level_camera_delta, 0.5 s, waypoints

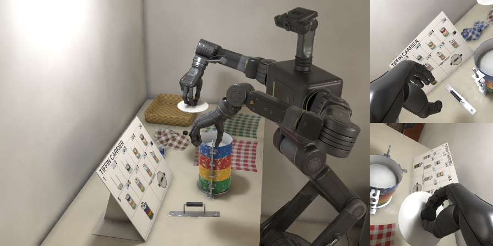R 34 646 1519, 0 100 0, -60 0 -80, 25, tips 15 25 124, 24 65 125, 5 66 125, -10 43 56, -22 42 51. L 78 651 1176, 0 100 1, 94 0 -35, 45, tips 15 -17 124, 21 -77 125, 4 -77 125, -13 -77 121, -28 -79 109. Base. Camera 954, 0 44 90, 100 0 0

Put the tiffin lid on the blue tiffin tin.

R583505339500480500485t503527491i498485495m500488495r500500500l500500500 L500501498500500500501t500501500i500500500m500500500r500500500l499500500 B500500500
